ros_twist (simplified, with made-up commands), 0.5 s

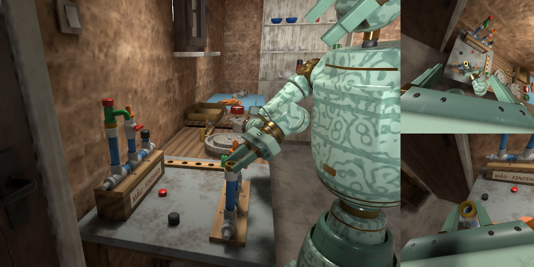R 513 52 955, 83 7 -55, 8 -100 0, 37. L 433 237 1286, 48 -48 -73, -32 -87 36, 110. Base. Camera 728 627 1242, -21 -93 -31, -98 22 -1

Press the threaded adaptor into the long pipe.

right_twist: {linear: {x: 0.000, y: 0.000, z: 0.019}, angular: {x: 0.00, y: 0.00, z: 0.00}}
right_gripper: {position: 0.000}
left_twist: {linear: {x: 0.000, y: 0.000, z: 0.000}, angular: {x: 0.00, y: 0.00, z: 0.00}}
left_gripper: {position: 0.110}
cmd_vel: {linear: {x: 0.000, y: 0.000}, angular: {z: 0.000}}
